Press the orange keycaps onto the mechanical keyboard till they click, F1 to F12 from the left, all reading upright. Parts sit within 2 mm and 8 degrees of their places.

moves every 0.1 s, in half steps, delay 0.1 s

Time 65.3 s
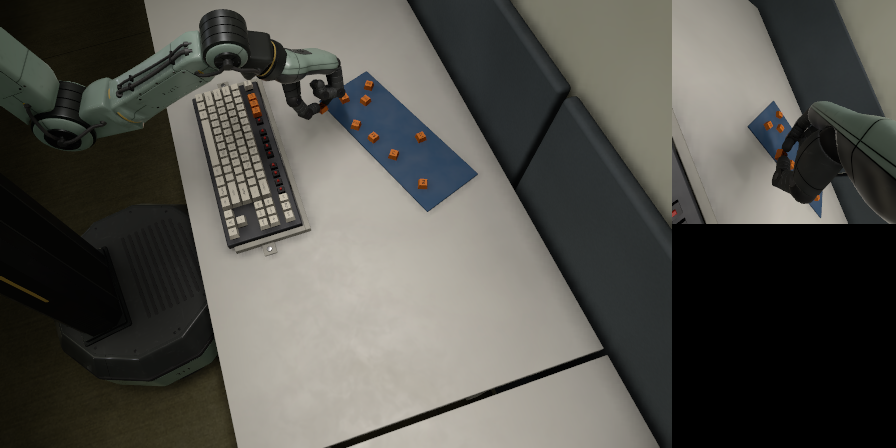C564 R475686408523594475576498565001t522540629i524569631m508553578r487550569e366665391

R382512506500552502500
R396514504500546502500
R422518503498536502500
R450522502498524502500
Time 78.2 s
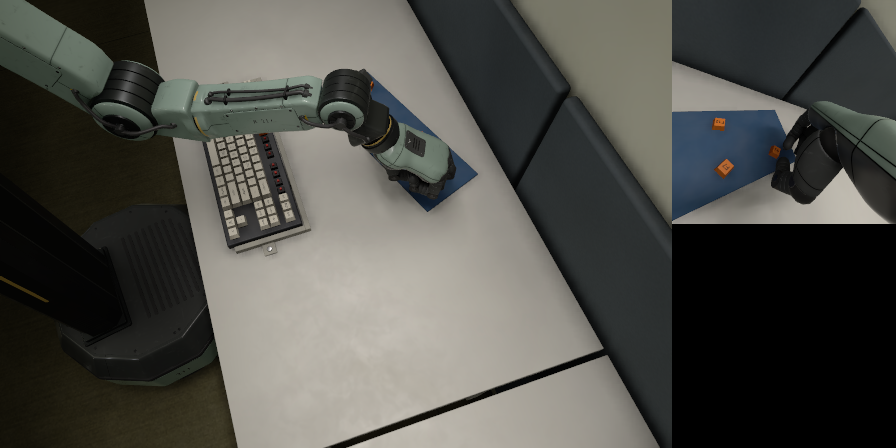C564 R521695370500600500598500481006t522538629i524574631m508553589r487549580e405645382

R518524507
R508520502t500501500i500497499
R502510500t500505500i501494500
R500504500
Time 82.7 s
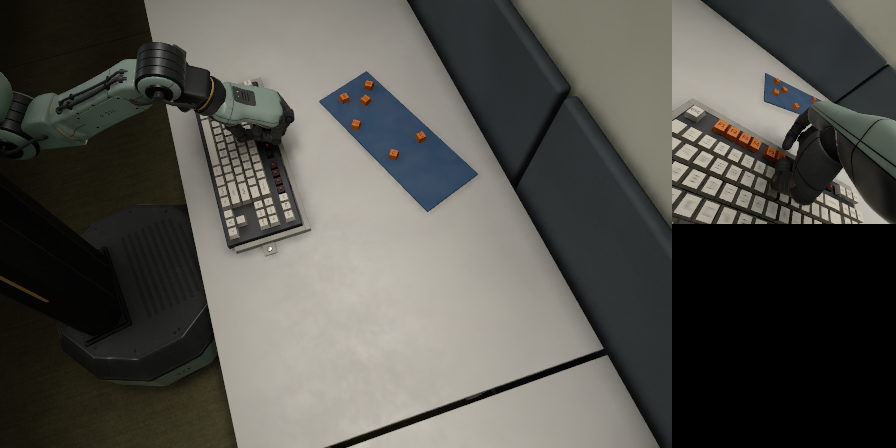C564 R449693398500600500598500521007t522537628i525574631m508554578r487550569e341667390

R510510504m500500507
R502518502m500500507r500500506
R500524500t500501500r500500504
R500526500
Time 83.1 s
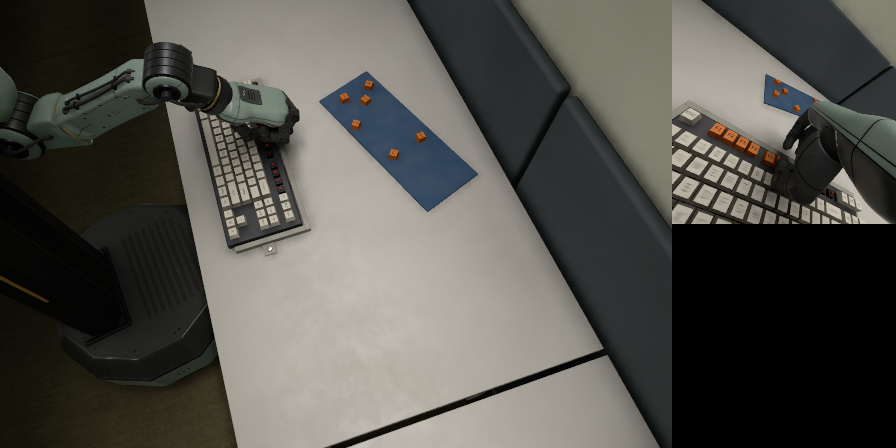C564 R451694399500600500598500521007t522538628i524575631m508553586r487548577e343667390

R500526500t500501502
hold
Rt500500504
Rt501500505
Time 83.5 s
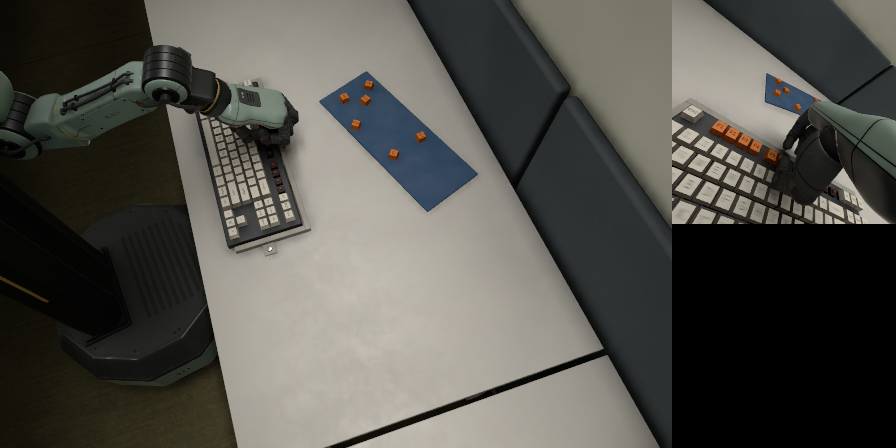C564 R451695399500600500598500521006t522539625i524575631m508553589r487548579e342667390

R504520500
R504504500t501500506
R504488500
R506478500t500499504
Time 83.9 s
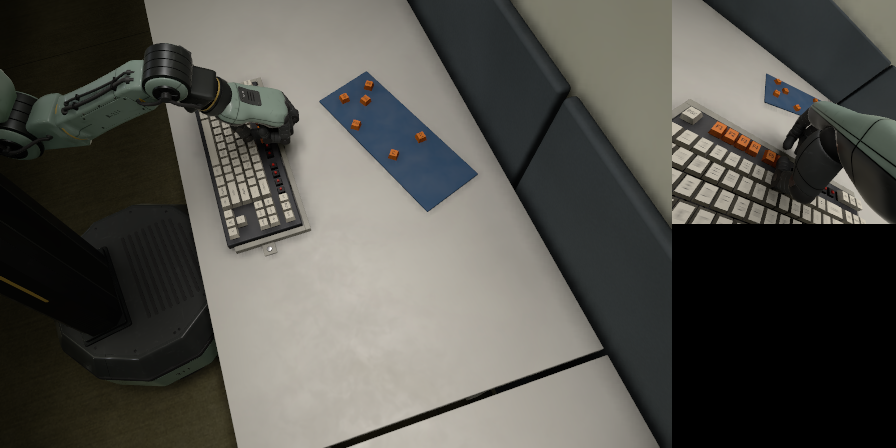C564 R451694399500600500598501521005t523539629i524575631m508553589r487548579e343667390

R510472498500496498500
R528472493500488498500t500500498m500500501
R552476488500478500500t500500497
R579484483500468502500
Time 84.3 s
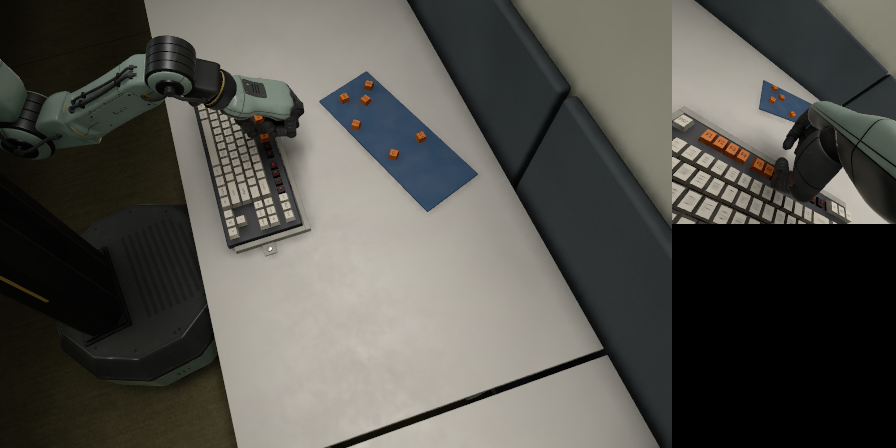C564 R456688398500600500596500528006t523538631i524575631m508552589r487548579e348667390

R597490479502460502500
R599494477502458500500
R595496479500460498500
R591498481500462498500
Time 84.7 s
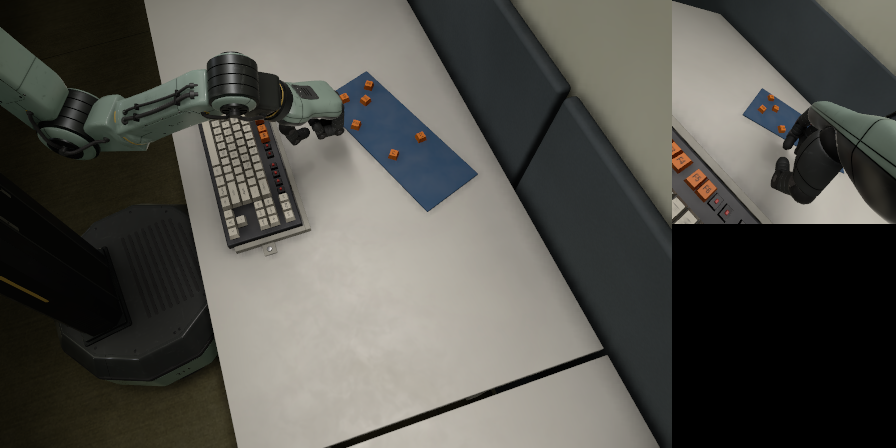C564 R476687393499600500583501555006t522538629i524575631m508552589r487548579e373663385

R581500481500466498500
R573504483500470498500
R570508486500472498500
R566508486500474498500
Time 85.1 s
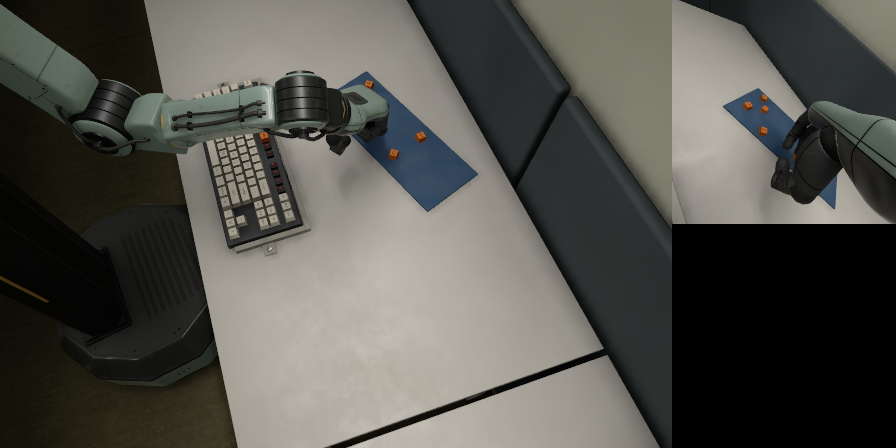C564 R494687389499600500566501575006t522538629i524575631m508552589r487548579e394653380

R556510488500478498500
R550514490500480498500
R548516490500480498500
R542520491500484498500
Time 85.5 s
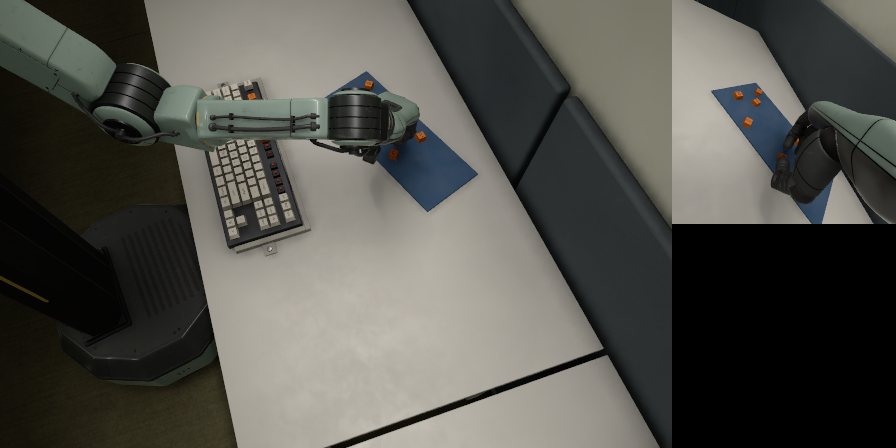C564 R507690387500600500552500585006t522538629i524575631m508552589r487548579e410641376

R534530493500488500500
R518526495500492500500
R506510498
hold
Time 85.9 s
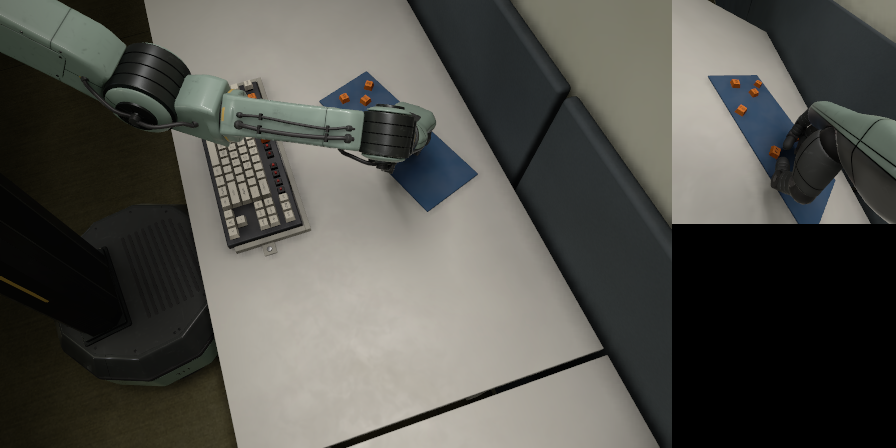C564 R513695385499600500544500590006t522538629i524575631m508552589r487548579e420629373

hold
R498510514
R499520526
R499522522
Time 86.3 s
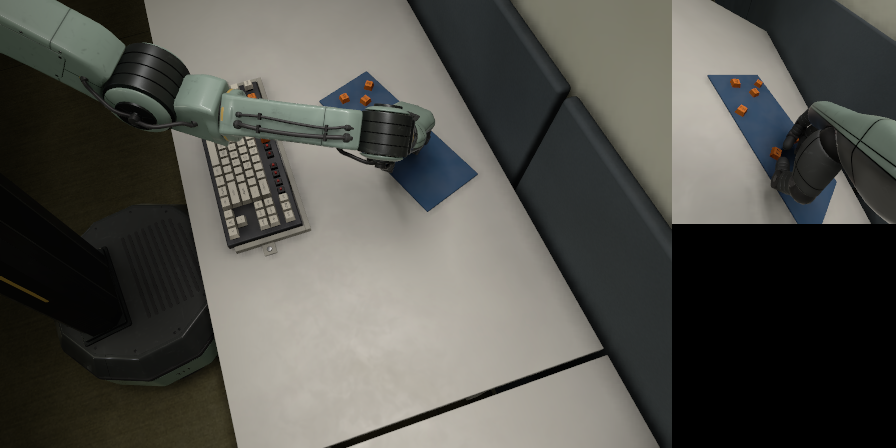C564 R513696387500600500545500589006t522538629i524575631m508552589r487548579e420630374

R500518510t500501500i500498500
R500512502t500505500i501494500
R500506500
Ri501494500
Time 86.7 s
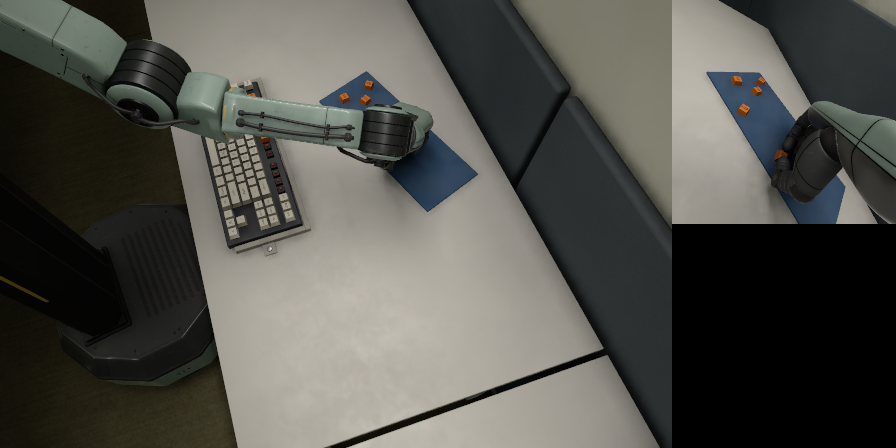C564 R513700389500600500545500589002t522541629i524571631m508552589r487548579e420630375

Rt500499499i500498499
Rt500501498i500497497m500500499r500500499
Rt500503498i500496497m500499496r500500496
Ri501496498
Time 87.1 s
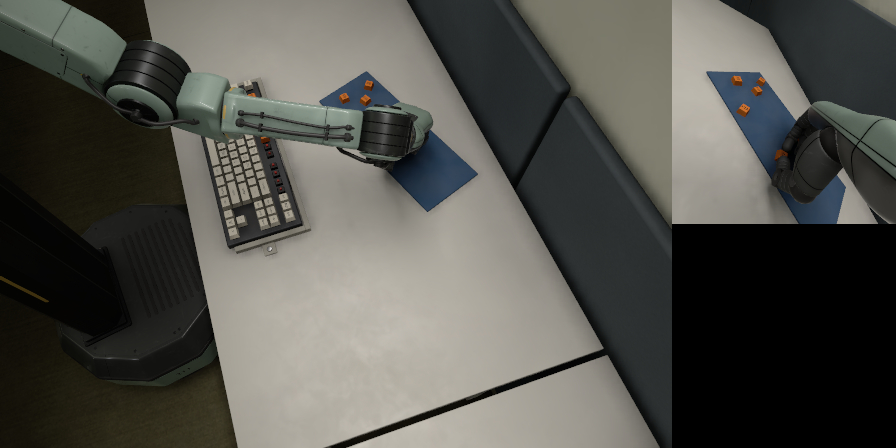C564 R513700389500600500545500589002t522540628i524570631m508553589r487548579e420630375

Rm500500496r500500496
R500496500m500500496r500500497
R500490500500502500500m500500496r500500497
R500488500500510498500m500500496r500501497
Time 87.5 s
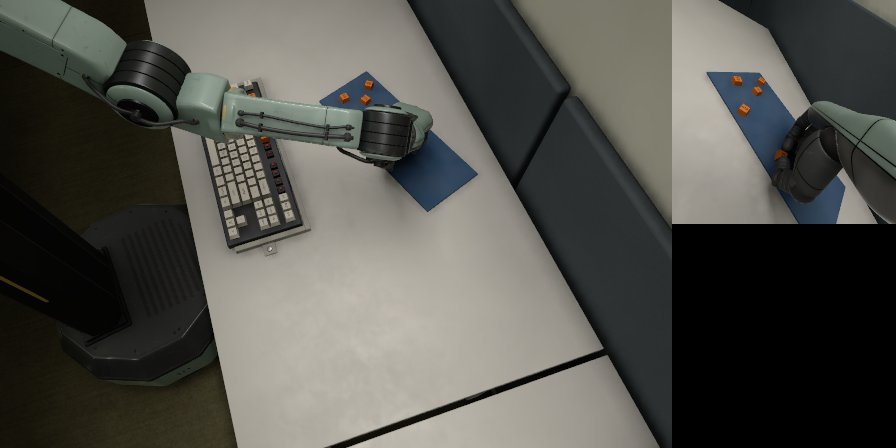C564 R513699389500600500545500589001t522540629i525569631m508552583r487549574e420630375

R500492500500522498500
R500496500500536500500m500501497r500501498
R500498498500548500500
R500500498500558500500m500501498r500501498
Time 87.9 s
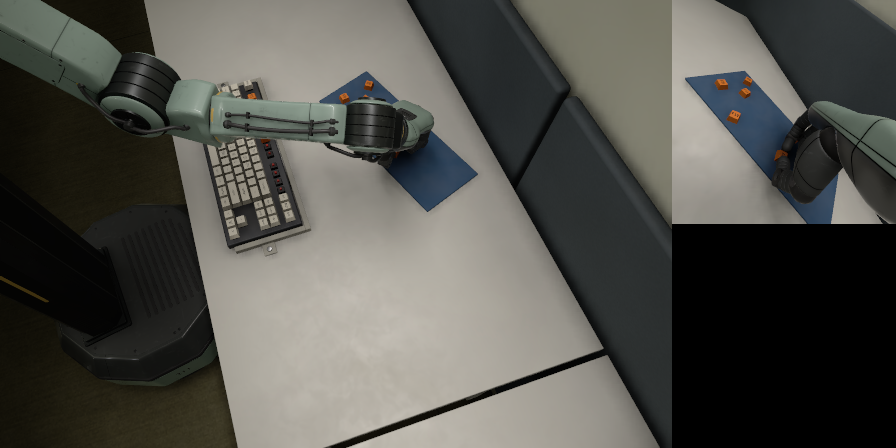C564 R513698389500600500563500578001t522540629i525569631m508553579r487550571e414637377

R498500498500564500500
R498500498500564500500
R498502500498564500500t501505498
R500502500498564500500
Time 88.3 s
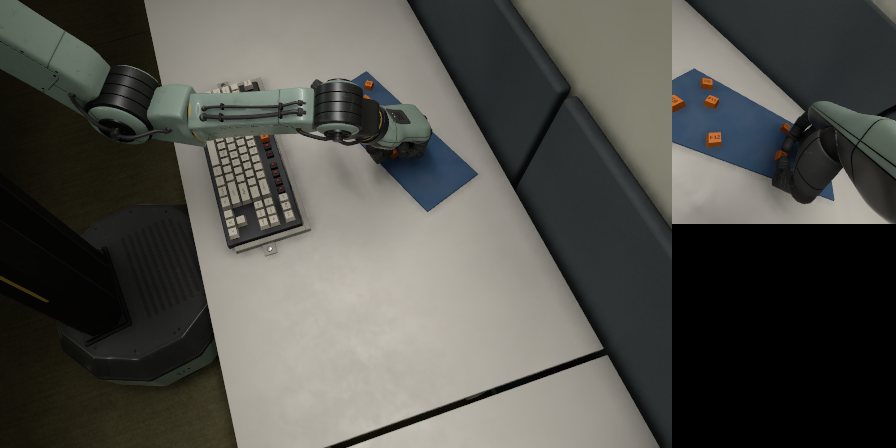C564 R512698388500600501592500540002t522540629i525569631m508553578r487551569e403647382

R498502500498562500500
R498502500498560498500
R500502500498554498500
R498504500498546500500
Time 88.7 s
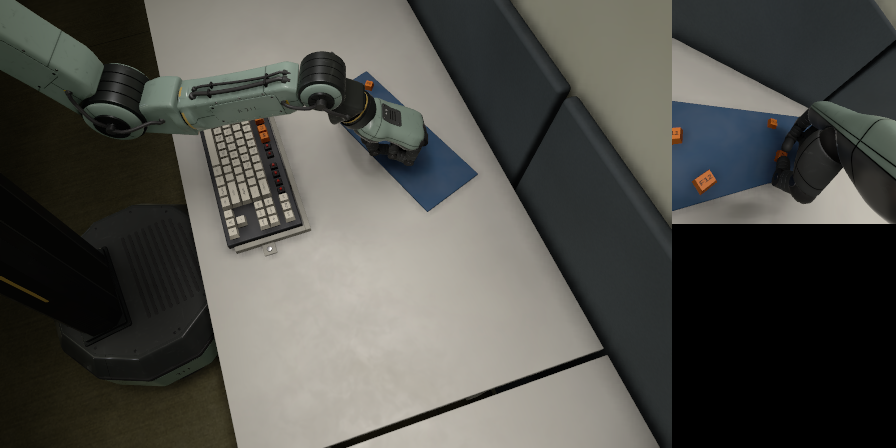C564 R512698388500600501600500494002t522540629i525569631m508553578r487551569e396652387

R500504500498534500500
R500506500498520500500
R500506500
R500504500500502502500t501503499i500497499
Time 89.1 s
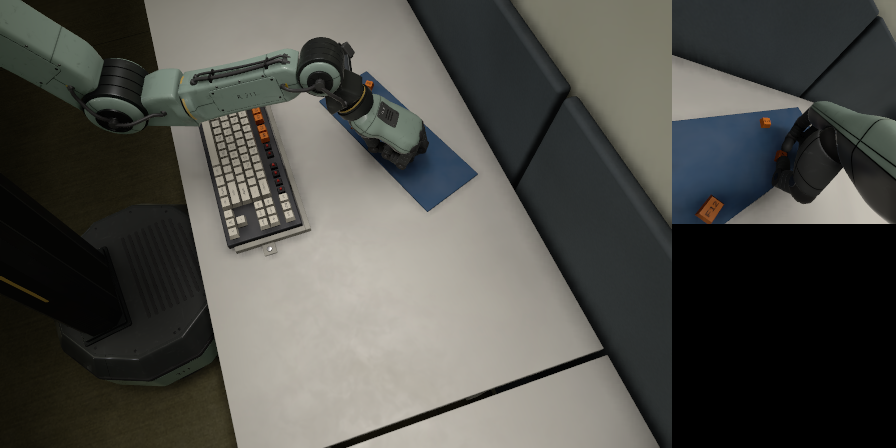C564 R512699388501600500596499472002t522540629i525569631m508553578r487551569e396652391

R500502500t500501500i500499500
R500502500500500500500t500499500i500501500
hold
Rt500498500i500502500
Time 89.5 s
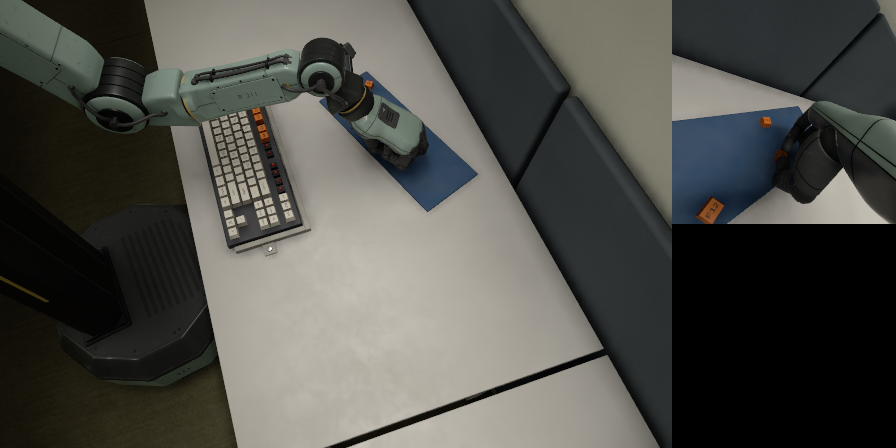C564 R512700388500600500596500472002t522540629i525569631m508553578r487551569e396652391

Rt500497500i499504500m500499503r500499503
Rt500498500i499504500m500499507r500499506
Rt500499500m500499508r500499507
Rt500501500m500500507r500499506
Rm499500505r500499504
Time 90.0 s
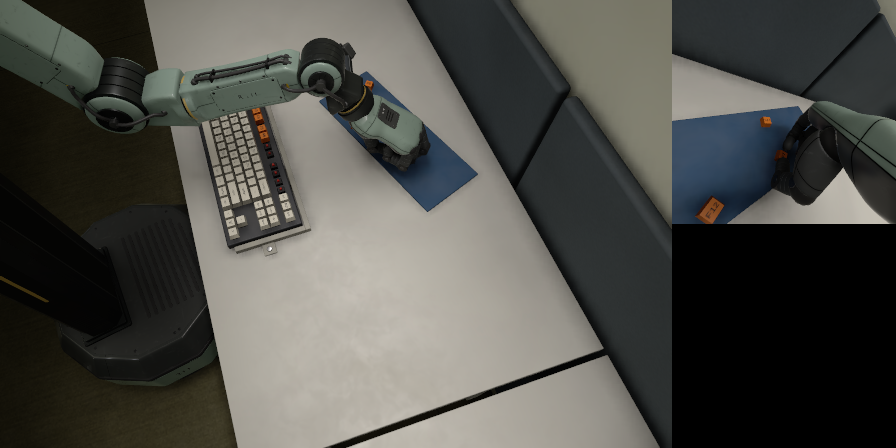C564 R512700388500600500596500472006t522537629i524574631m508552584r487549575e396652391

Rr500499503
hold
hold
R500492500
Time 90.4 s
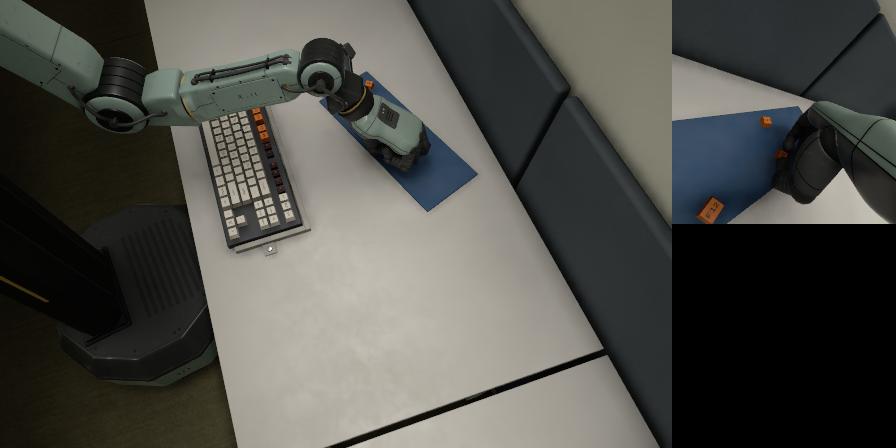C564 R512700388500600500596500472005t522538629i524574631m508552589r487548579e396652391

R500484500
R500482500500494500500
R500486500498486500500
R502490498498476500500
